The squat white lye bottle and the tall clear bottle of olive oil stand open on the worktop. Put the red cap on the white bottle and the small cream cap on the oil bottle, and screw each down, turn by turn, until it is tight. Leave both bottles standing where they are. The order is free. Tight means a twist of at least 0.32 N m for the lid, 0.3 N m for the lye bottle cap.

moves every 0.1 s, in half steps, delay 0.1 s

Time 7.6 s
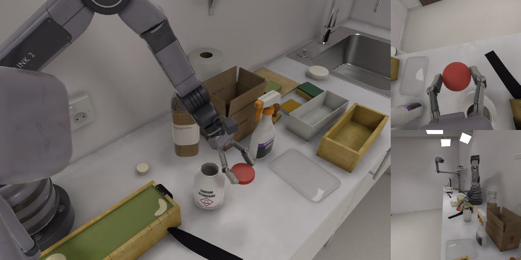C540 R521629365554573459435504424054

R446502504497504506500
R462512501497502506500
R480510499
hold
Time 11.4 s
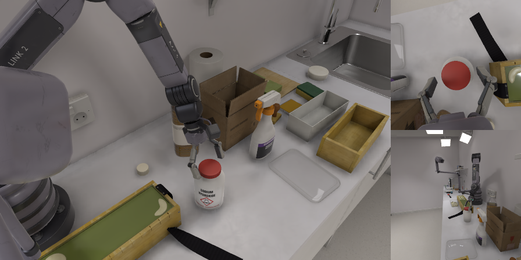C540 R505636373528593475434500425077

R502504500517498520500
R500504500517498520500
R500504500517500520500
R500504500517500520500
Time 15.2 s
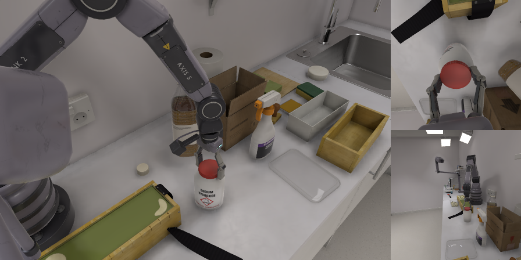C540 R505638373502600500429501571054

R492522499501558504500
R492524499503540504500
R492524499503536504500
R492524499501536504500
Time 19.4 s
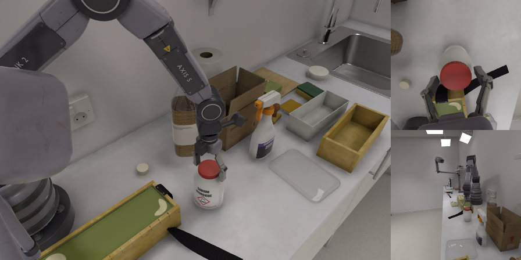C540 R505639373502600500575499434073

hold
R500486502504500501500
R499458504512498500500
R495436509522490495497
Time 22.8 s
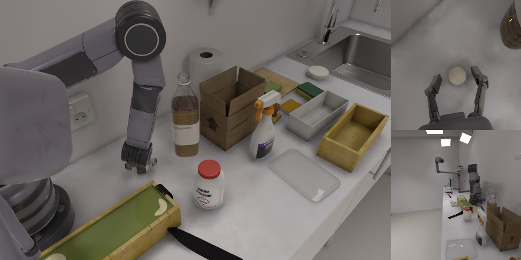C540 R456663398486583554597501524059

R500508500
R500504500
hold
hold
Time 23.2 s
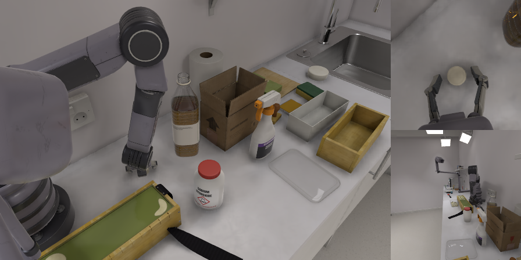C540 R456665398486583554597500524059

R500500500500500500470
hold
hold
hold
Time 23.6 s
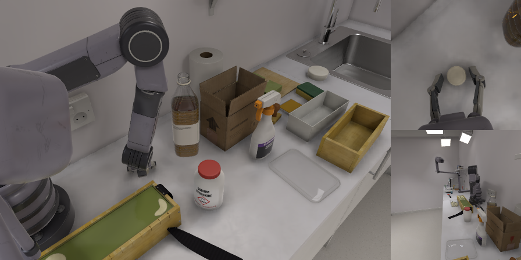C540 R456665398486583554597500524052

hold
hold
hold
hold
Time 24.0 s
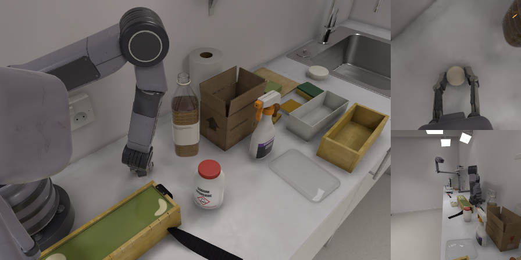C540 R456665398486583554597500524036

R505478503503504504500
R509452507503510508500
R516424510503516510500
R518404514502518512500
R520390515502518512500
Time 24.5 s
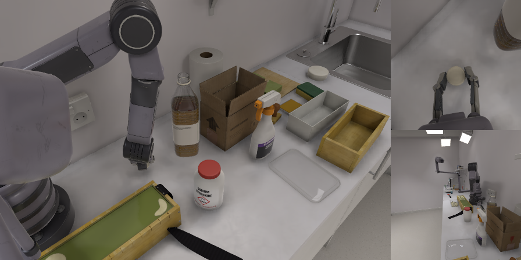C540 R458656399486581556598504518036

R523386517499516510500
R525386519499516504500
R527384520498516500500
R527384522498516498500
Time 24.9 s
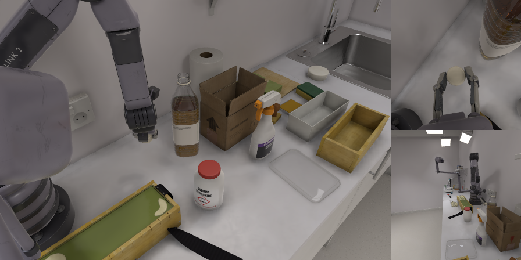C540 R463633403488581558599510506036

R532384524497516494500
R534388524499516492500
R532396524499514490500
R529412522499514492500
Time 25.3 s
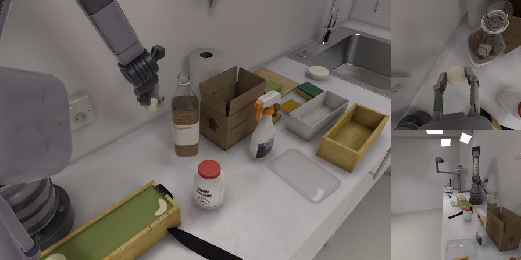C540 R469609407498582557600506495036

R525430521499512492500
R523450517499510494500
R518466514499506496500
R511482509
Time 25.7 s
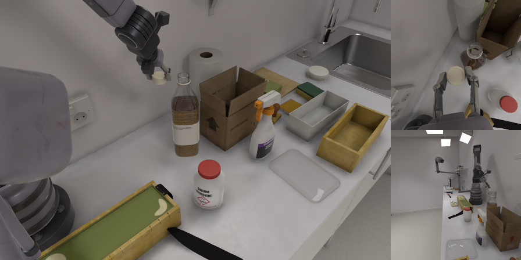C540 R474594411507583556599501487036

hold
hold
hold
R513502506504502499500
R526502514508502499500
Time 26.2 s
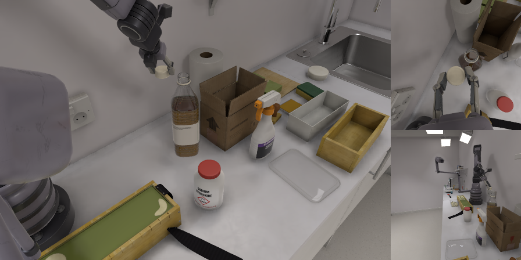C540 R476592412508583556599500486036

R537504521510500499500
R542506524512500498500
R537508521512500498500
R529508516512500498500
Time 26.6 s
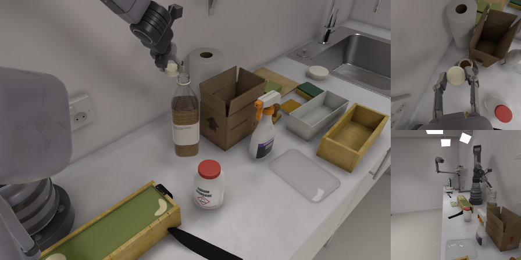C540 R482592416509580560599500485036

R520510511510500499500
R513510508508502499500
R507510507
R503510506502500500500
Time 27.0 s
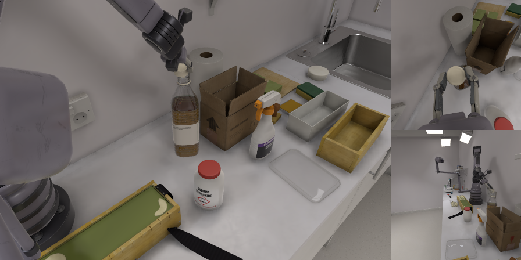C540 R487595419510574566599500485036

R501512506
R501510504
R501510504
R501510504498500500500
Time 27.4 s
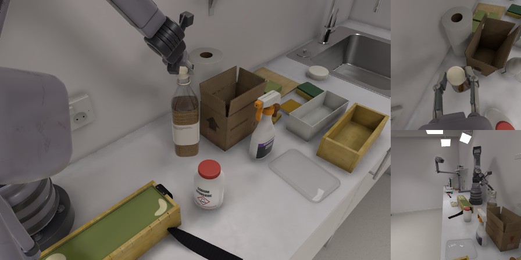C540 R488597420510574567599500485036

R501510504492500501500
R501510504484500502500
R501512504480500503500
R500512502480500503500
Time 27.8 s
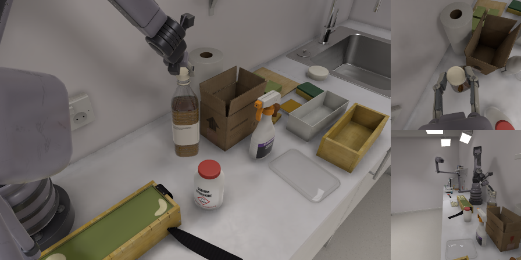C540 R488599421510577563599500485036

hold
hold
R500500500498500500500
hold
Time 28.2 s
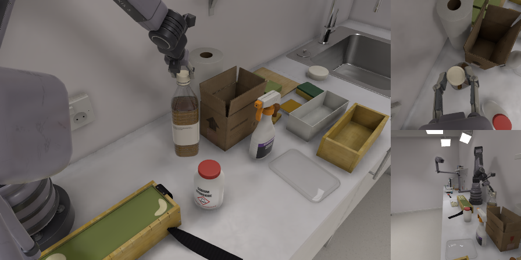C540 R488600421509582556599500485036

hold
R500500500500500500523
hold
hold
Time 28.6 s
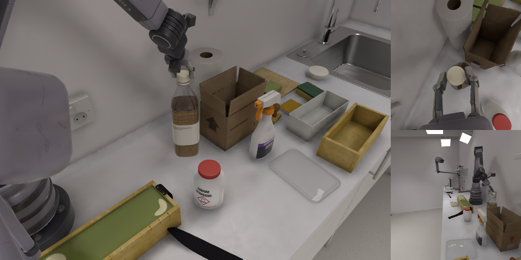C540 R488600421509583556599500485037

hold
hold
hold
R500500500498500500500
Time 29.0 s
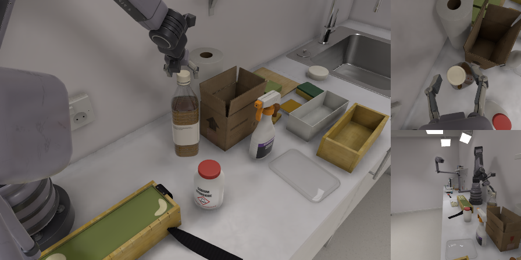C540 R488600421509583555599500485059

R498498500492500501500
R498494502482496501500
R501494504473474492500
R501498504467448480500
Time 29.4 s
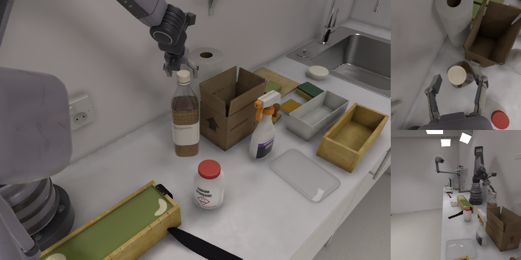C540 R488600421508586550599500486059

R500502502468428472500
R500502502473414467500
R500502502483406466500
R500500500491402465500
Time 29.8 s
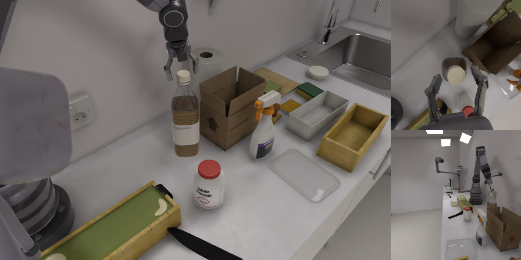C540 R488600422504594533592483534059

R500500500495400464500
R500500500495400466500
R500500500493398467500
R500500500493400467500
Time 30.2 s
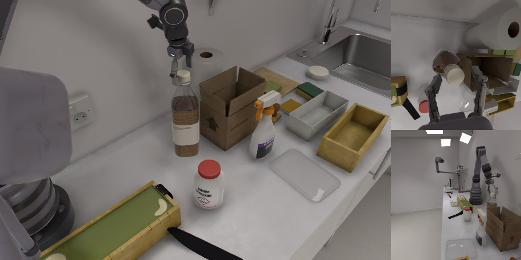C540 R488600422505595532541469586059

R500500500495398466500
R500500500495398466500
R500500500495398464500
R500500500495398464500
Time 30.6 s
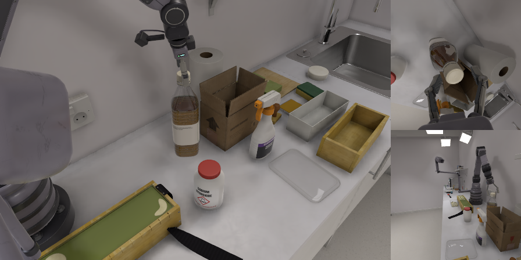C540 R488600422504595532467471590059

R500500500495398464500
R500500500493400467500
R500500500488402469500
R500500500480404473500
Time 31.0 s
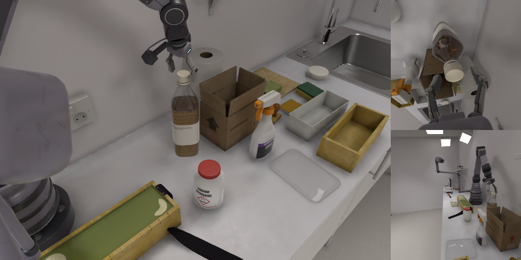C540 R488600422504595532410490543059

R500500500477406477500
R500502500475406481500
R500502500474406486500
R500500500474406489500
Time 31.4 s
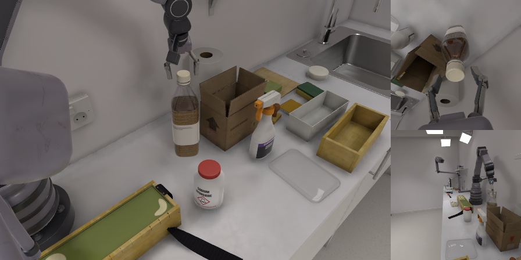C540 R488600422502598520403507476059

R500500498479416493500
R498500498483430496500
R500500500486444498500
R500500500490458499500
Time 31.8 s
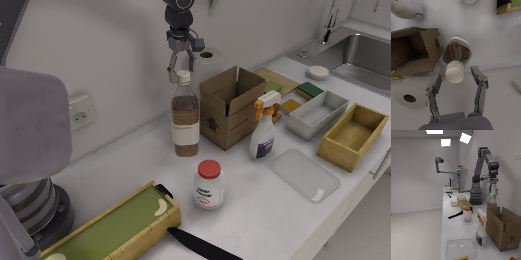C540 R488600422500600505435504424059

R500500500494476501500
R500500500
hold
hold
